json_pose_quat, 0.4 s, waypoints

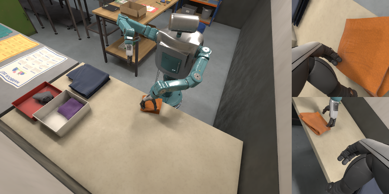R 489 -230 971, 3 2 -100, 84 54 3, 60, tips 15 9 124, 21 85 125, 4 84 125. L 698 104 841, 21 34 -92, -17 93 31, 75, tips 15 -2 124, 20 -92 125, 4 -93 125. Base. Camera 1210 332 1684, -55 -29 -79, -55 83 7
{"right": {"position": [0.489, -0.230, 0.971], "rotation": [0.008, 0.478, 0.878, 0.014], "gripper": 0.060, "thumb": [0.015, 0.009, 0.124], "index": [0.021, 0.085, 0.125], "middle": [0.004, 0.084, 0.125]}, "left": {"position": [0.698, 0.104, 0.841], "rotation": [0.116, -0.065, 0.977, 0.168], "gripper": 0.075, "thumb": [0.015, -0.002, 0.124], "index": [0.020, -0.092, 0.125], "middle": [0.004, -0.093, 0.125]}, "base": [0.000, 0.000, 0.000]}

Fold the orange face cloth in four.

{"right": {"position": [0.489, -0.229, 0.971], "thumb": [0.016, 0.009, 0.124], "middle": [0.004, 0.085, 0.125]}, "left": {"position": [0.724, 0.104, 0.841], "rotation": [0.148, -0.055, 0.972, 0.171], "gripper": 0.076, "thumb": [0.015, -0.002, 0.125], "middle": [0.004, -0.092, 0.125]}}
